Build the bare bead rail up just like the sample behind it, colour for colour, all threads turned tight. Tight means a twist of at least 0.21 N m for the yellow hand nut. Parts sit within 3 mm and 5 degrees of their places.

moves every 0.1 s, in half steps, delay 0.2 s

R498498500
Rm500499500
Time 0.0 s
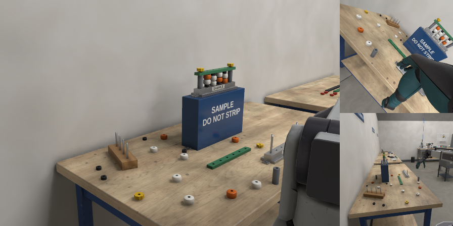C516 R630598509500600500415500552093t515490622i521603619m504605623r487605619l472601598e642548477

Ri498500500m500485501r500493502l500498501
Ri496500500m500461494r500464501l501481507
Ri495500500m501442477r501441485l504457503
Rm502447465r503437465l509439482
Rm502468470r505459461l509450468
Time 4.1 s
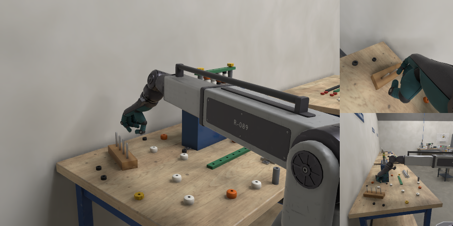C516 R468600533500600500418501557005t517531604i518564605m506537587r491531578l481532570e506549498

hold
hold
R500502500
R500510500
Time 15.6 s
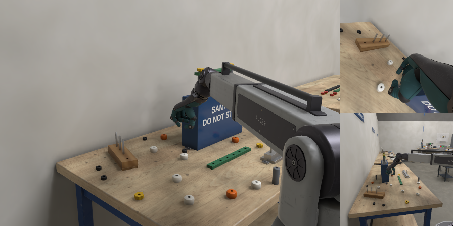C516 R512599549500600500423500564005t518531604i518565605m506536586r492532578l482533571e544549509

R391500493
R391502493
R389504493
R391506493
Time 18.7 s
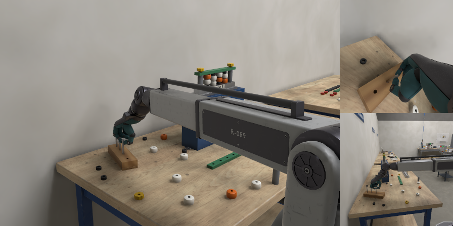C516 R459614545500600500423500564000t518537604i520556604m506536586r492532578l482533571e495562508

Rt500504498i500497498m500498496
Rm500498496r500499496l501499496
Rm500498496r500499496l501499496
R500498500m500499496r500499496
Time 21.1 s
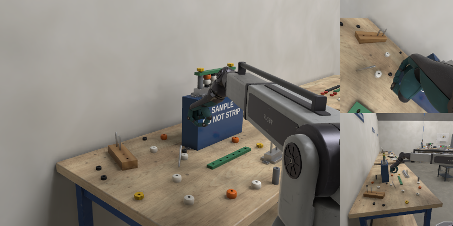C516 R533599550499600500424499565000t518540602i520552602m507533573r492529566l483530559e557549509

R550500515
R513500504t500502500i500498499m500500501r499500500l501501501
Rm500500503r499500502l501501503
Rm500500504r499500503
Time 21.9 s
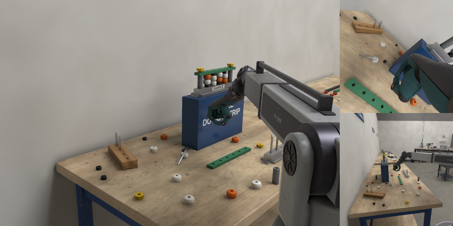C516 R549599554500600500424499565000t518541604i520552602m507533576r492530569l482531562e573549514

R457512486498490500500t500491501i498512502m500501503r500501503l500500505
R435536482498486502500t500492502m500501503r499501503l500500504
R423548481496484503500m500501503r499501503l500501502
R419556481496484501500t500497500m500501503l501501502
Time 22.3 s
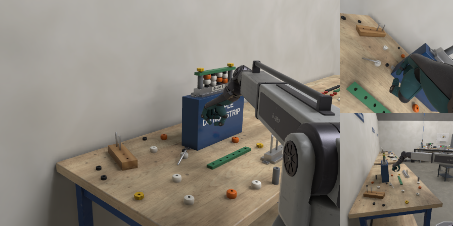C516 R543599552499600499420500561000t517534603i518563604m507534580r492531573l482530566e569549513

R420560487496484501500t500499499m500501503r500500502l501501502
R423558491496484503500m500501503l501501502
R431554493496484503500m500501503r500500501l500501502
R448546496496488503500r500500501
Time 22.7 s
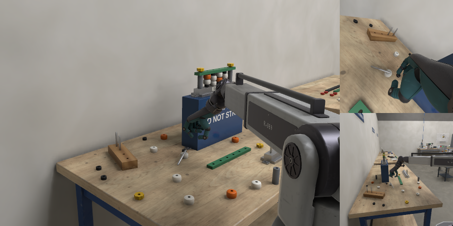C516 R526612549498600496414500550005t518530604i518565605m507535584r491532577l482531569e557559514

R471534500498494500500m499501502
R490522500500498500500
hold
R498500500
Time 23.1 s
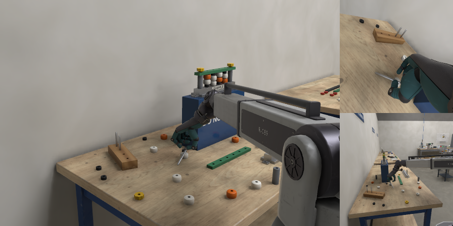C516 R517621548498600494410501544006t518530604i518565605m507536586r491532578l482532570e548568517

hold
R498500500
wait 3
R496500499
hold
R498500500
hold
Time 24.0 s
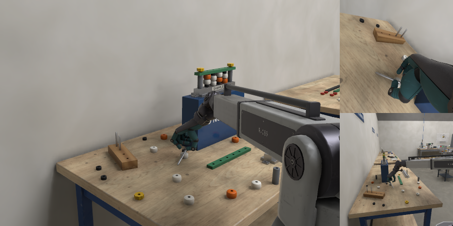C516 R516622548498600495410500544006t518530604i518565605m506537587r491532578l482532570e548569517

hold
R495508495500498500500
R492518491
R490520492
R493518493
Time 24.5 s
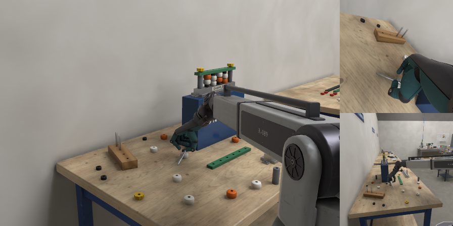C516 R516622547498600495410500543006t518530604i518565605m506537587r491532578l482532570e548569517

R495518497
R496518499
R498516498
R498514500500498500500
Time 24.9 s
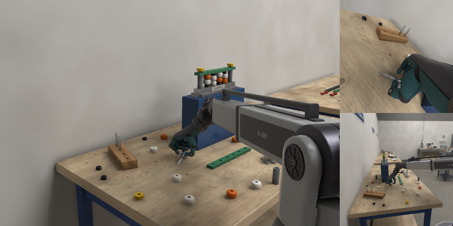C516 R515627546497600495410500543006t518530604i518565605m506537587r491532578l482532570e547573516

R498510500
R498504500500500500500
hold
Rt500503500i500497500
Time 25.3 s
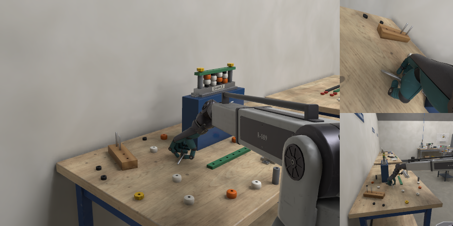C516 R515630546497600495409500542006t518530604i518565605m506537587r491532578l482532570e547576516

Rt500505500i501496499
Ri501496499
Ri501495499
Rt500502500
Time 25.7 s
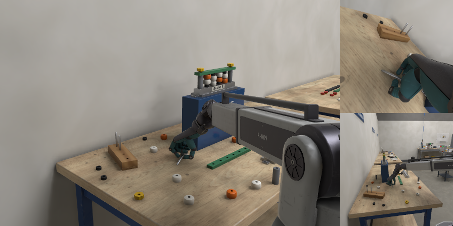C516 R515630546497600495409500542002t518533604i518562604m506537587r491532578l482532570e547576516

Ri500496500
Rt500502500i500496499
Rt500503500i501496499
Ri500499500
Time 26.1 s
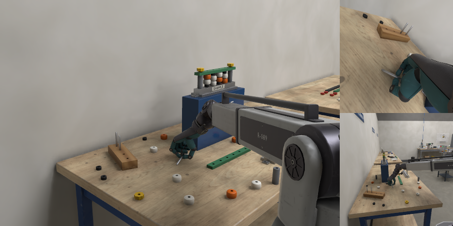C516 R515630546497600495409500542000t518536604i519558604m506537587r491532578l482532570e547576516

Rt500501499i500498499m500499499r500499499l501500500
Rt500503497i500497498m501498496r500499496l501500497
Rl502499496
Rt501504498i501496498m500498496r500499496
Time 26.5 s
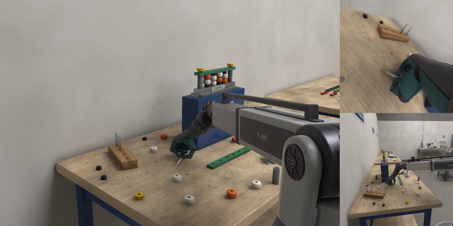C516 R515630546497600495409500542000t517537604i519557604m506537587r491532578l482532570e547576516

Rm500498496r500499496l502500496
Rm500498496r500499496l501499496
Rt500502499i500498499m500499496r500499496
Rm500499496r500499496l500500498
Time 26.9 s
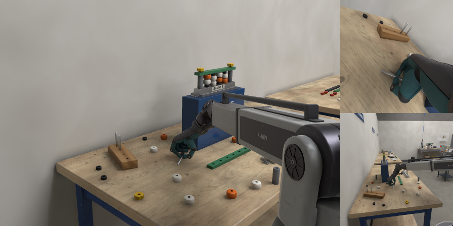C516 R515630546497600495409500542000t518538604i520556603m506534581r492530574l483531565e547576516

R498498500m500500498l500501500
R498490500
R500484500r500500499
R500480498
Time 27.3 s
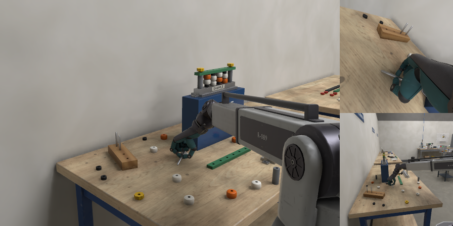C516 R515629546497600495409500542000t518538604i519556603m507533577r492529570l483531562e547575516

R498480500
R498482500
R498486500
hold
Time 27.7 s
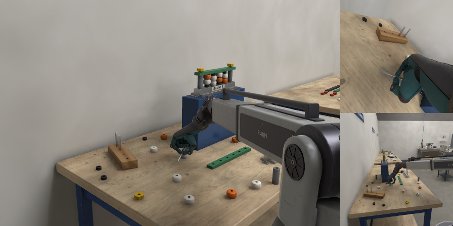C516 R515625546497600495409500542000t518538604i519556603m507533577r492529570l483531562e547572516

hold
hold
R498488500
R498474500
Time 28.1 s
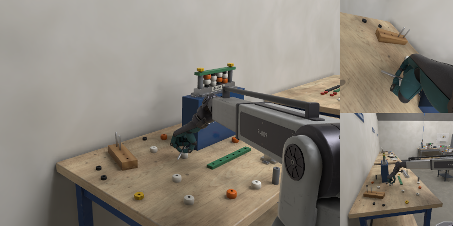C516 R515624546497600495409500542000t518538604i519556603m507533577r492529570l483531562e547571516

R498464498
R502462500
R519468504507498496500
R541476510517496493500
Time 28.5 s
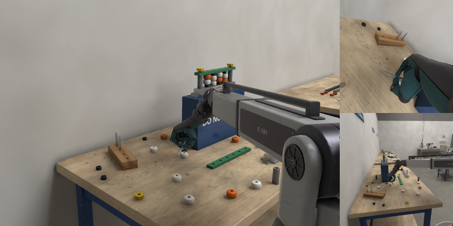C516 R515618546497600495409500542000t518538604i519556603m507533577r492529570l483531562e547566515

R567480517524494489500
R588484523528494486500
R596488524526494489500
R597492526526494489500
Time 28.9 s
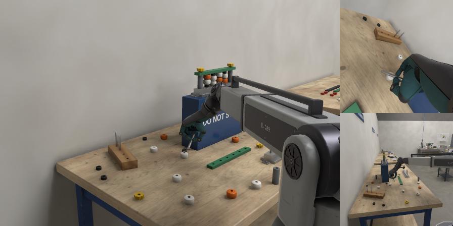C516 R527613549503600509408500539000t518538604i519556603m507533577r492529570l483531562e553561513

R597492526526494489500
R599490525526494489500
R599490525526494489500
R597490526524494489500
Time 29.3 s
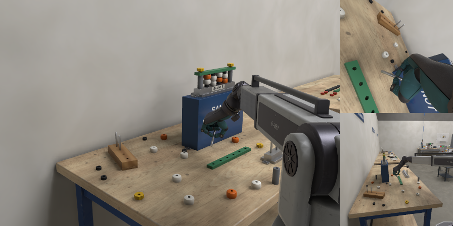C516 R549610556510595529406499535000t517538604i519556603m507533577r492529570l483531562e569560510

R595490526524494489500
R595490526525494491500
R596492524525494491500
R599494525527494491500
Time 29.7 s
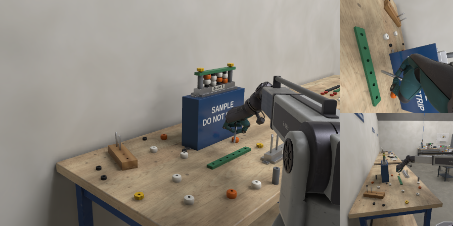C516 R568608562514588545405500531000t518538604i519556603m507533577r492529570l483531562e586560509

R597492526527494493500
R597492526527494493500
R597492526527494491500
R599492527527494493500
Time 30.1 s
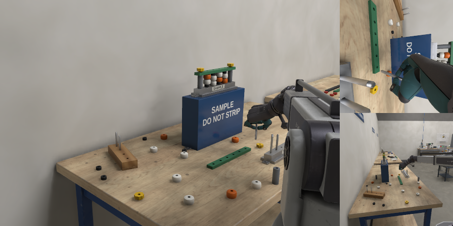C516 R593606569516575564403499525000t518538604i519556603m507533577r492529570l483531562e604563508

R597492526527494493500
R597494526529494492500
R588498523529494492500
R577504519527496495500
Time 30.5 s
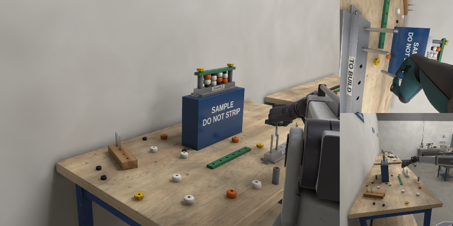C516 R613604574516561577402499521000t518538604i519556603m507533577r492529570l483531562e624567509

R549510513520496496500
R524512506511498496500
R506506501506500497500
R498502500
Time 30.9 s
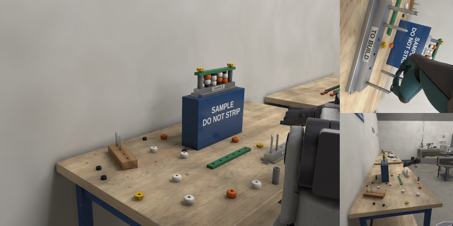C516 R630604579515545588401499517000t518538604i519556603m507533577r492529570l483531562e639575510

hold
hold
R498498498
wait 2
R496496499
hold
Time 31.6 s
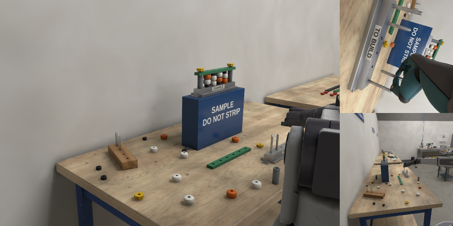C516 R631605580515542589401500517000t518538604i519556603m507533577r492529570l483531562e640576509

hold
hold
R497514496
R499528494
R499526496
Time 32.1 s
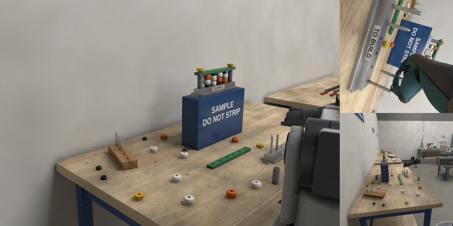C516 R631605580515542589401500517000t518538604i519556603m507533577r492529570l483531562e640576509

R498518498
R498514498
R498514500
R498512500
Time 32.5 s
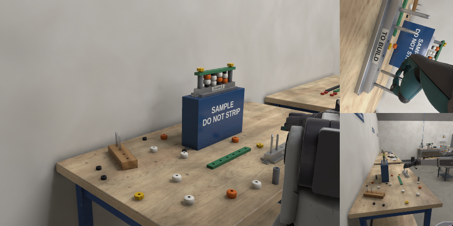C516 R631611579515542589401500517000t518538604i519556603m507533577r492529570l483531562e640581509

R498510498
hold
hold
hold
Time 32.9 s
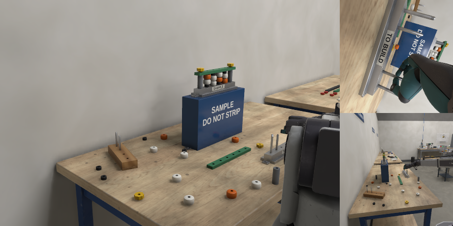C516 R631614579515542589401500517000t518538604i519556603m507533577r492529570l483531562e640584509

R496504501
R496510501i500499500m500500501
R498512500t500501500m500500501r500500499
R498512498t500499500i500501500m500500499r500500499
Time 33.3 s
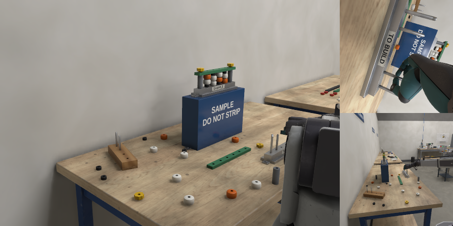C516 R631615579515542589401500517000t518538604i519556603m507533577r492529570l483531562e640584509

Rm500500499r499500500
Rt500499500i500501500r499500500
Rt500498500i500501500r500500499
Rt500496501i499503501r501500500
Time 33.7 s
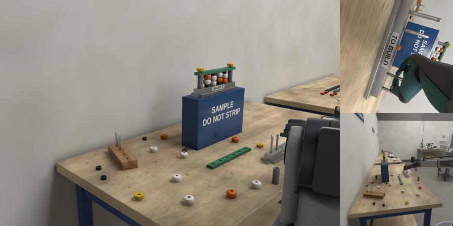C516 R631617579515542589401500517000t517537604i519557604m507533577r491529571l483531562e640586509

Rt500495501i499506501m500501503r500500502l500500502
Rt500497500i499505501m500501505r500501503l500500504
Rt500499499m500501506l500500505
Rt500501499m500501505r500501503l500500505
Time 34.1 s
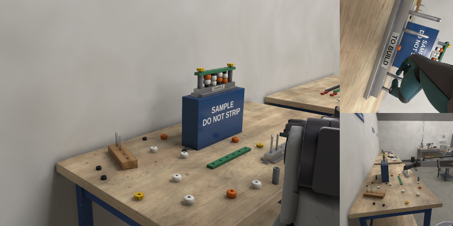C516 R631617579515542589401500517000t518532605i518561605m507533578r492529572l483531563e640586509

R498498498r500501503
R496496491m500501503r500501503l500501502
R494492481m499501502l500501502
R493490473m499501502l500501502
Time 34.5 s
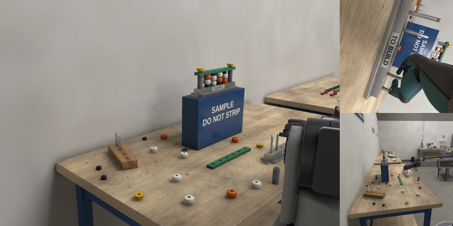C516 R631617579515542589401500517002t518532604i518563605m507534584r492531576l482531568e640586509

R492488471m500501501l500501502
R493480477m500501501
R495470485
R496456493
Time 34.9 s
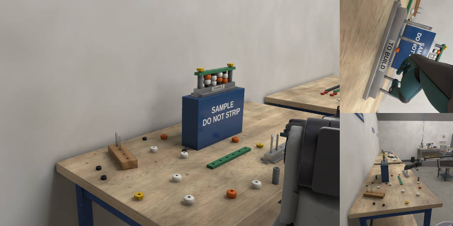C516 R630615573515542589401500517002t518533604i518563605m506535586r492532578l482532570e639585504

R497446496
R498452498
R498466500
R498482500
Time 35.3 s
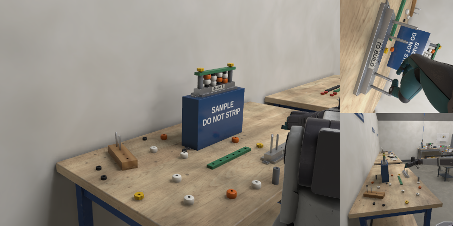C516 R630605571515543589401500517002t518533604i518563605m506536586r492532578l482532570e638577501

hold
hold
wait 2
R490490500498500500500t500498500i500501500
R477480496494502501500
